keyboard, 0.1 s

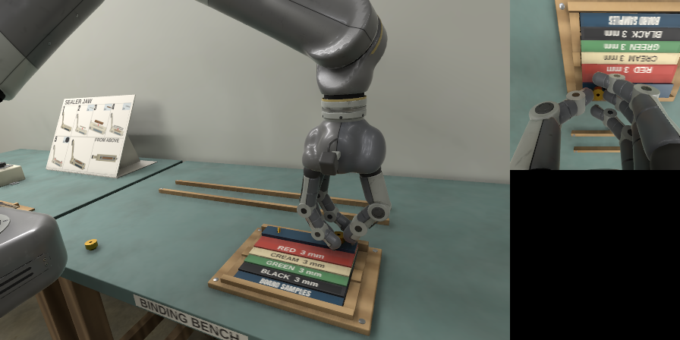R 119 244 410, 0 100 0, -87 0 49, 14, tips 0 -14 175, 30 5 174, 0 23 179, -30 4 174. Base. Camera 302, -3 31 95, 100 8 0

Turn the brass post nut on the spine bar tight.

> e5 x14
